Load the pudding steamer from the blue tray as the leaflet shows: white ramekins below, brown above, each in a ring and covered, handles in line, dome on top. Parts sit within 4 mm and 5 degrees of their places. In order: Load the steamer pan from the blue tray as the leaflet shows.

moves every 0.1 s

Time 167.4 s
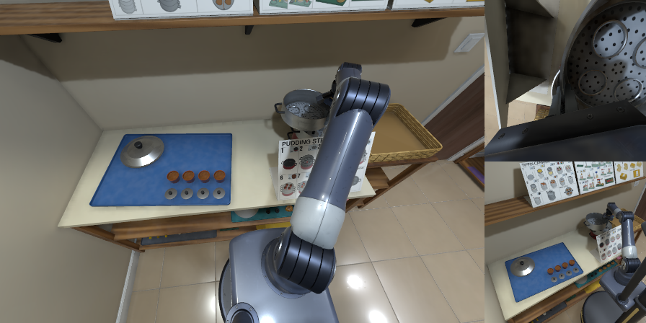C554 R601643409500600499442501581004e567564335 E494554

R545493506
R536494505
R524495504
R514496502
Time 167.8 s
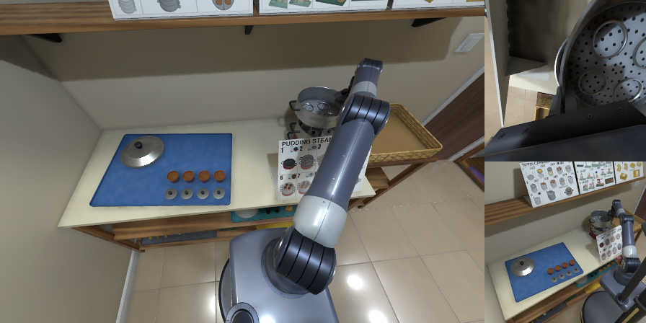C554 R617642412500600499442501581004e576575338 E494554

R505497501
hold
R499498499502499501500
hold
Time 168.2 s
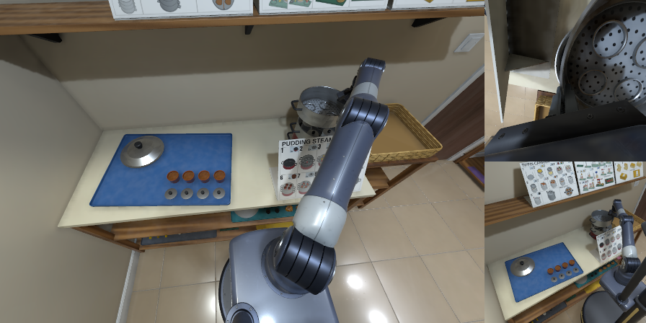C554 R618642412501600499442501581004e577577339 E494554

R500497500502500502500
R500497500
hold
hold
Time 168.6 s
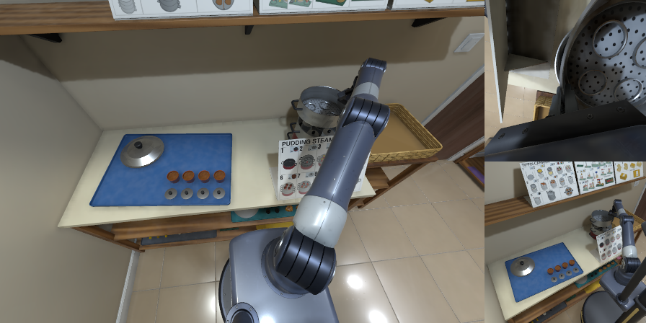C554 R618642412500600500441500581004e577577339 E494554

R501501498
R504505496502500501500
R508512492
R510518490
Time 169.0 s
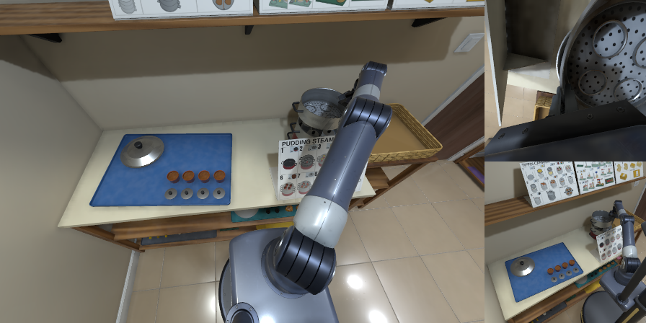C554 R620645410499600500442500581004e578576338 E494554

R508522491
R504522495
R501517498
R500510499
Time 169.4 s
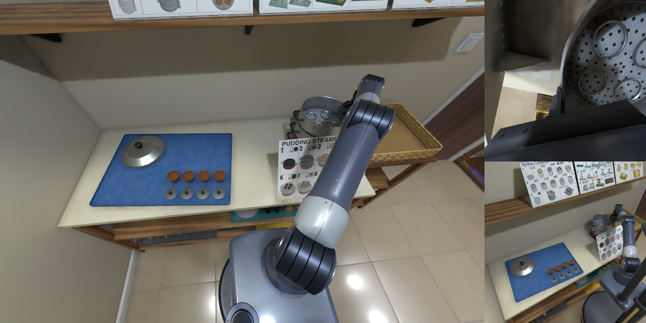C554 R623655408500600500442500581004e580578337 E494554

R499505499
R499503499500500501522
hold
hold
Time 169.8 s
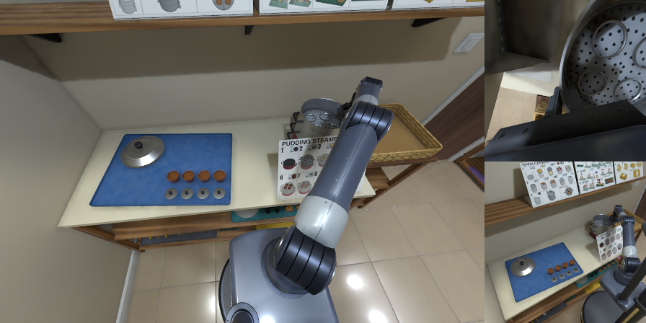C554 R623657408499600499441500581018e580580338 E494554

R500500499501500500500
hold
hold
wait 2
R499499499
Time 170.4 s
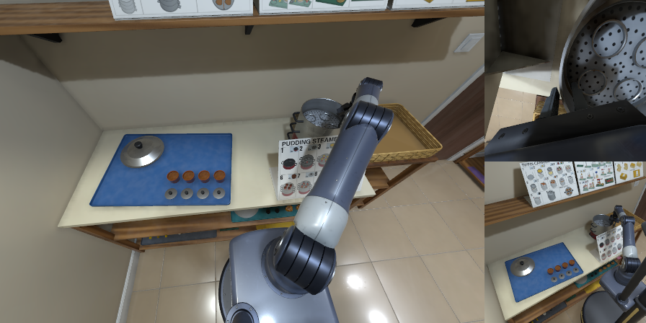C554 R623657408499600500441499581026e580579338 E494554

R498499498
hold
R499498499
hold
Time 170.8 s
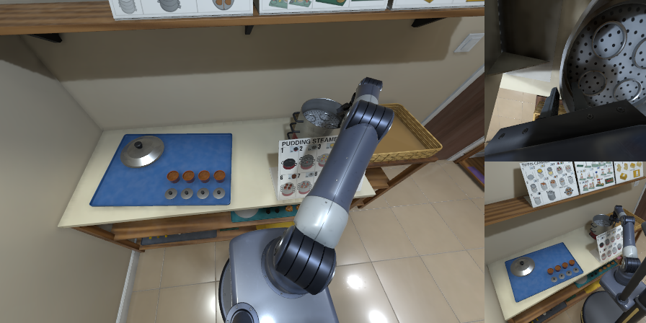C554 R623657408499600500441499581026e580579338 E494554

hold
R499495499
R499488499
R499477499
R499469498
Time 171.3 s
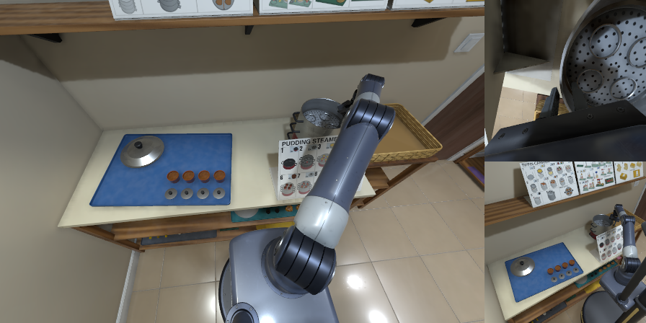C554 R622652408499600500441499581026e579577337 E494554

R496463498500502500500
R490463498500504500540
R478473498500505500540
R467485497500506500540
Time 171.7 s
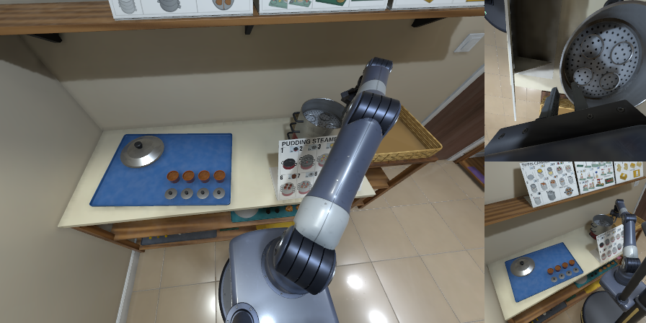C554 R618638408499600500446499584026e576569335 E494554

R456494497500508500540
R450499496500509500540
R447501496500509500540
R447502496500509500540
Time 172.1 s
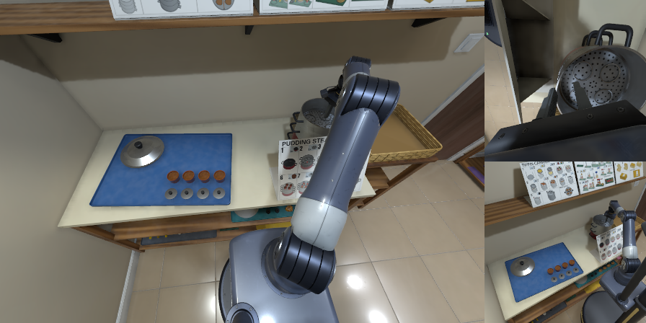C554 R597637407500600501457499590039e565557331 E494554

R445503495500509501532
R446504495500509501500
R447506495500509500500
R448509494500509500500
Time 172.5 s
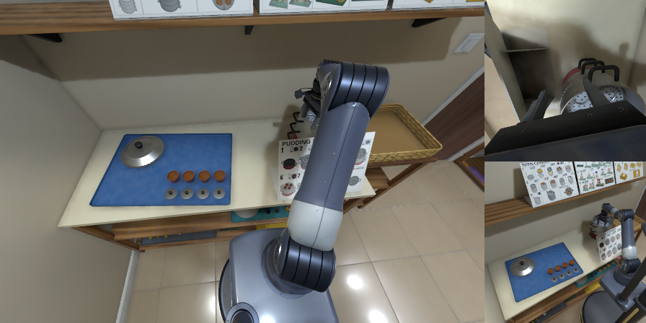C554 R574640405500600501470499595071e553550329 E494554

R448512494500509501500
R449514494500508501500
R449514493500508500500
R449514492500509500500
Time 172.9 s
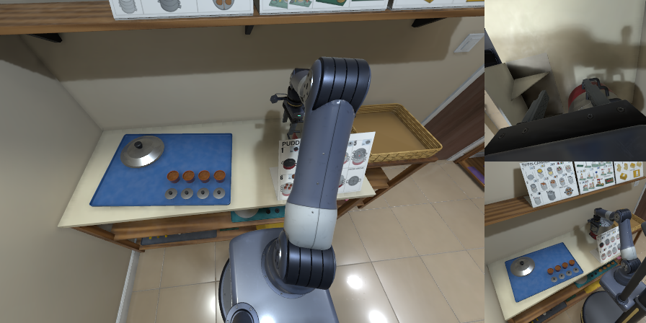C554 R551646403500600501482499598071e543548328 E494554

R449514492500509500500
R450514492500509501500
R449514491500509501500
R449514490499509500500
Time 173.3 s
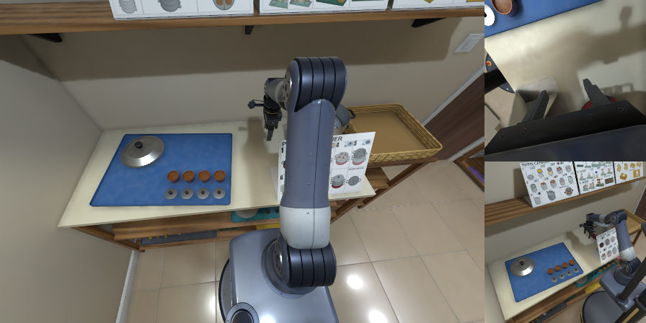C554 R529652399500600501497499600071e533548328 E494554

R450514490500509500500
R450514489500509501500
R450514488500508501500
R450514488500508501500
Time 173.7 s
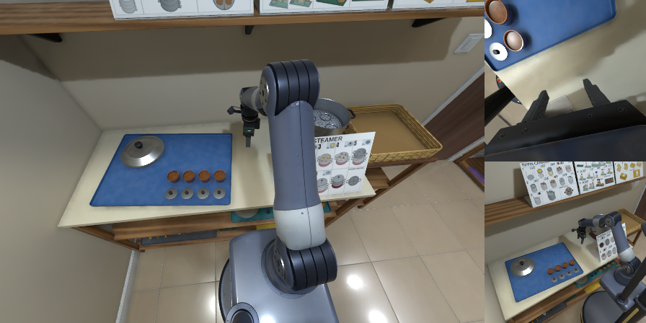C554 R507659395500600500510500600071e522550329 E494554

R450515487500509500500
R451514487500509500500
R451514486500509501500
R452513486500509501500
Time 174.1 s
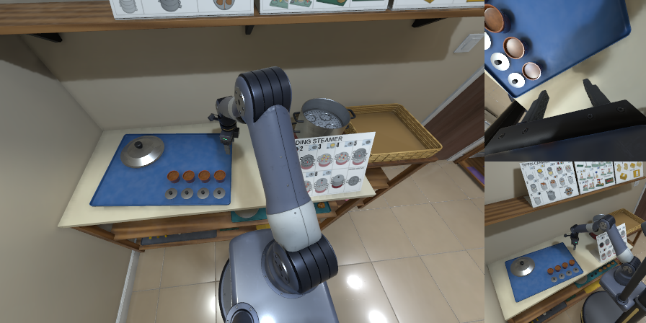C554 R485665390500600500523500597071e510554329 E494554

R451514485500509500500
R451514485500509500500
R452514484500509501500
R452514484500509501500
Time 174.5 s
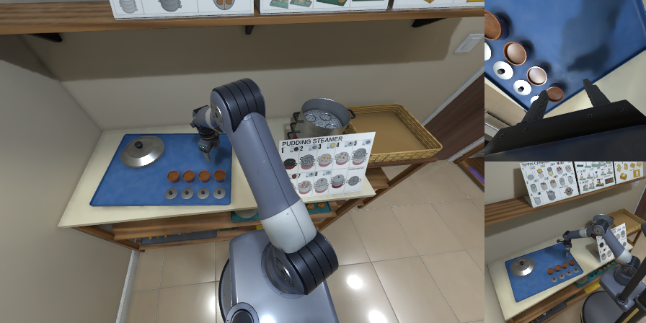C554 R463672384500600500537500593071e498560328 E494554

R452514483500508501500
R451514483500508501500
R452514483500509500500
R452514483500509500500
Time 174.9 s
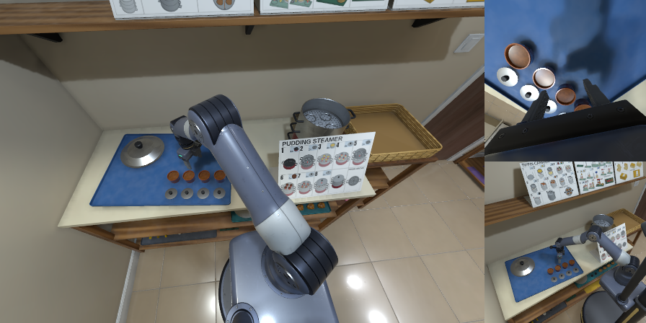C554 R441679377501600500549500587071e485569326 E494554

R453514483500509501500
R455513483500508501500
R461512485500507501500
R468509487500506501500
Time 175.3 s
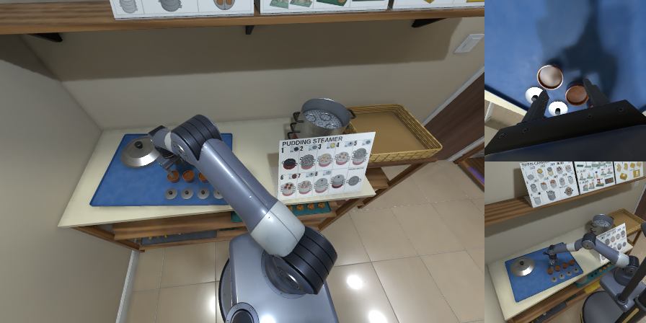C554 R422685370500600500559500581071e474580322 E494554

R479506492500504500500
R487503495501502500500
R495501497
R499499498500501501500
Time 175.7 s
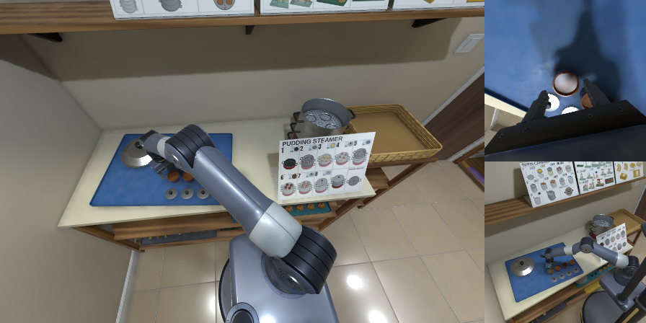C554 R415687367501600501562499578071e471584321 E494554

hold
hold
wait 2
R502499500
hold
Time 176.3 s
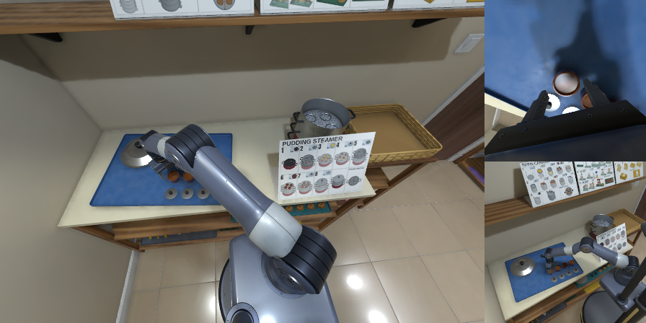C554 R415687367500600500563500578071e471584321 E494554

hold
hold
R501502500
R501506500
R502513499
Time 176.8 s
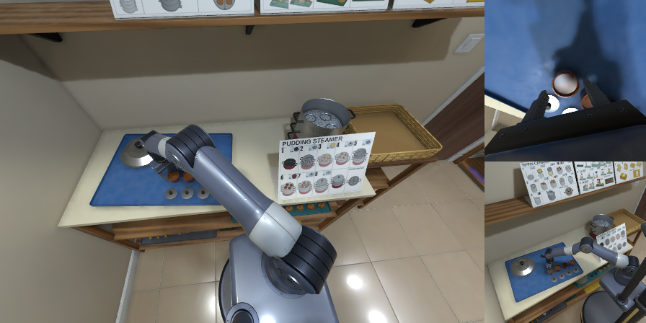C554 R415688368500600500563500578071e471585321 E494554

R501518499
R501519499
R501515500
R501511499
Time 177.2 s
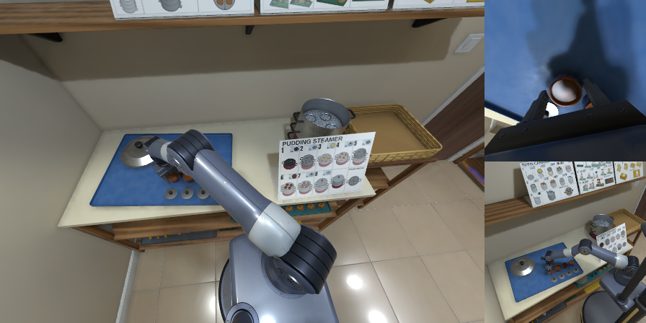C554 R415696368500600500563500578071e469590322 E494554

R501506499
R501502499
hold
R501499499500500500460
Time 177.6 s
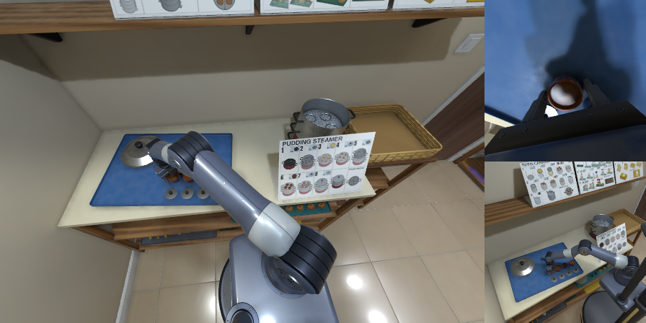C554 R415698368500600500563500578071e469592322 E494554

R501499499500500500460
R501499500500500500460
R501499500500500500460
R501499499500500500490
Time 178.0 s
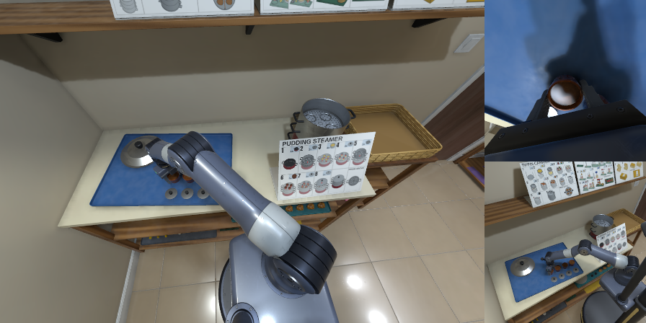C554 R415698368500600500563500578058e469592323 E494554

R501499499500500500490
R501499499500500500490
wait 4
R501494499
R501488499
R501477500
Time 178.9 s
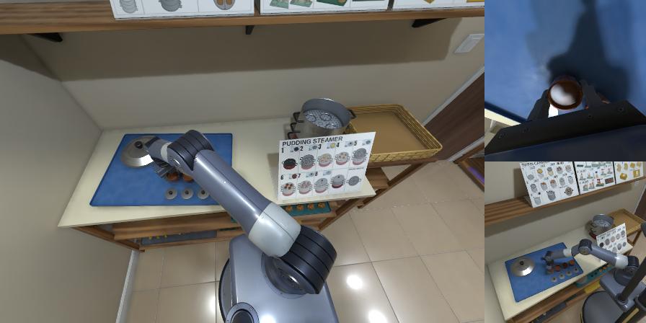C554 R415695367500600500563500578058e469590322 E494554

R503468500
R508462502
R515463504
R528469508500501500500
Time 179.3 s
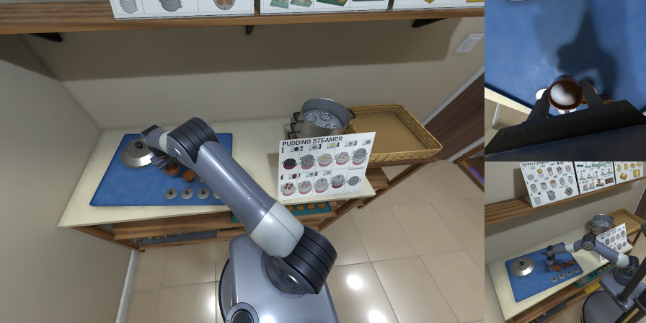C554 R420680369500600500563500578058e474579321 E494554

R540477511
R547482513500501500500
R549484514500501500500
R551484515500501500500
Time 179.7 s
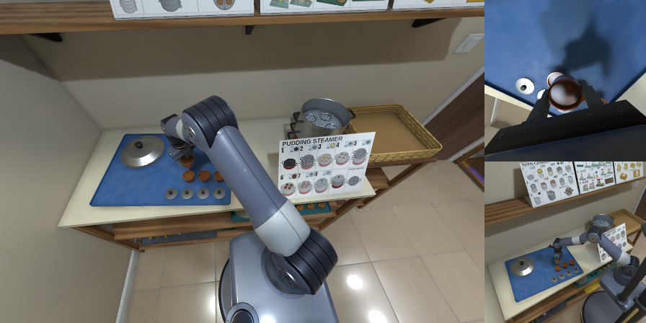C554 R440673375499600500564500577058e485566323 E494554

R550485514
R550485514500501499500
R550485515500502499500
R550485515
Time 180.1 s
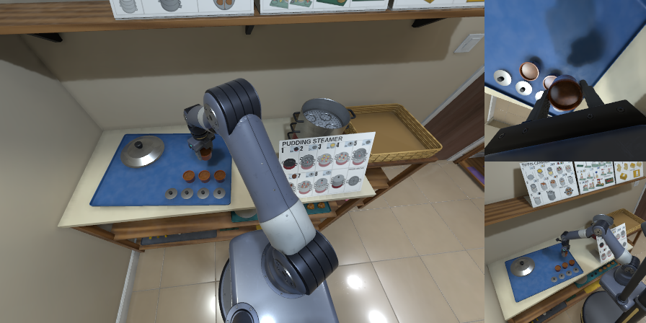C554 R462667382500600500566500575058e497558325 E494554

R551485514500501500500
R551485514500501500500
R551485514
R550485514500501499500
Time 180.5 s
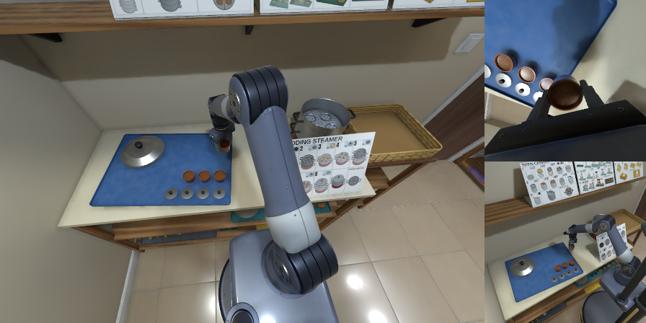C554 R483660388500600500567500575058e509552326 E494554

R550485515
R550485515501502500500
R551485515
R550485514500501500500
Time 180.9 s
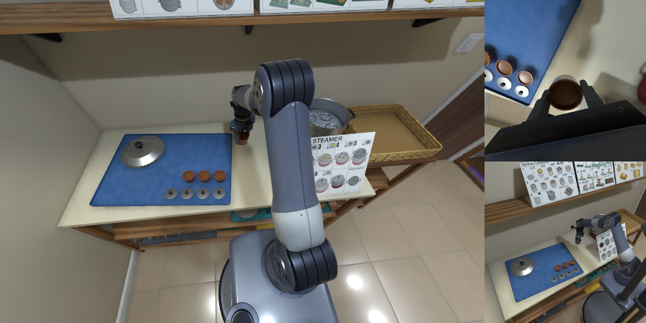C554 R505654395500600500568500573058e520548327 E494554

R550485515
R550485514500501499500
R550485514500502499500
R550485514
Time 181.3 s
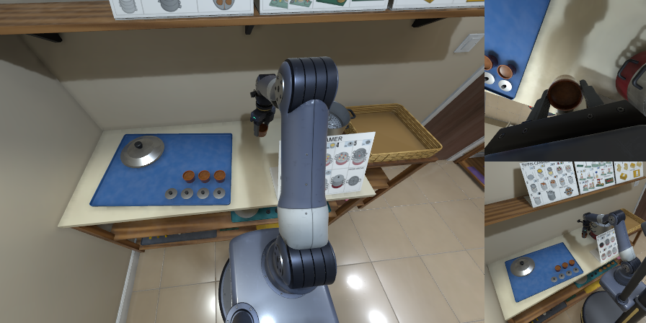C554 R526648402500600500570500572058e531548328 E494554

R550486514500501500500
R550486515
R549485515500501500500
R549485514
